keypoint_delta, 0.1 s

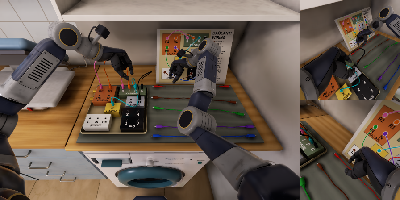R 122 463 566, -26 95 -17, -37 6 93, 11, tips 15 29 124, 15 66 125, 7 44 73, -10 40 66, -21 39 59. L -83 331 432, 45 87 -20, -36 -2 -93, 12, tips 15 -28 124, 15 -66 125, 7 -43 74, -10 -40 66, -21 -39 59. Base. Head 0 48. Camera 1454, 0 75 67, 100 0 0

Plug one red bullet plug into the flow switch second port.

R536499500531507505532509515t500501500i500499500m500500502r500501499l500500500 L529473491479510503484509511t500500500i500500499m500500500r500500500l501500500 B500500500
